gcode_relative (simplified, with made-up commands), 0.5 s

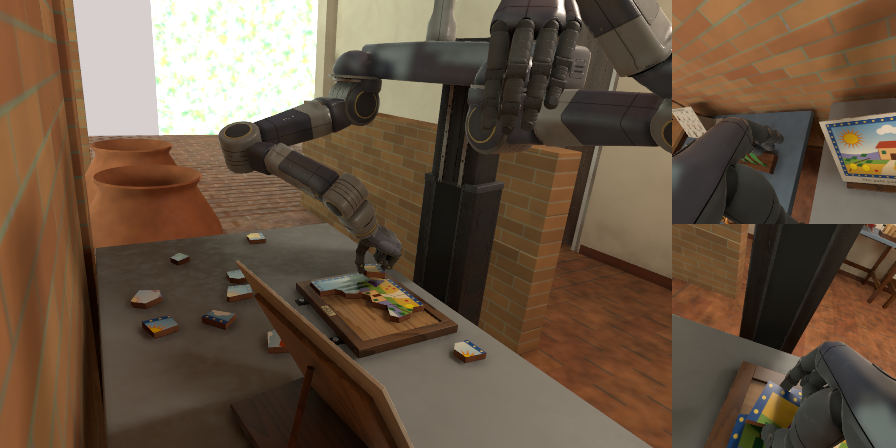R 161 -3 56, -9 -30 -95, -95 30 -1, 24, tips 15 19 124, 15 72 125, 6 45 63, -10 43 56, -22 42 51. L 402 411 443, 0 0 -100, -87 -50 0, 96, tips 15 12 123, 21 -106 124, 4 -106 125, -13 -107 122, -28 -104 102. Base. Camera 829 689 475, -59 -74 -32, -79 61 6

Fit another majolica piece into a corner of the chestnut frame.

T1 G91 G1 X-36.2 Y-3.6 Z-5.3 A0.0 B0.1 C11.8 S9.2
